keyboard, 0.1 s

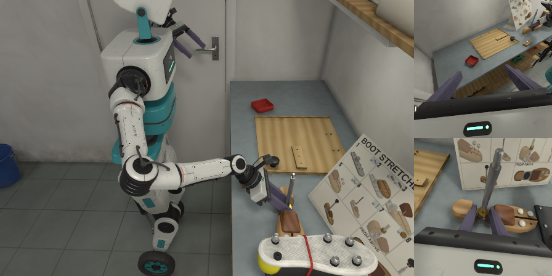R 244 787 648, 71 70 -5, -6 -1 -100, 37. L -73 521 1423, 72 59 -37, -47 2 -88, 128. Base. Camera 843, -2 60 80, 100 4 0

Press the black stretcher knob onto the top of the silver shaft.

R> a10 r10 w1
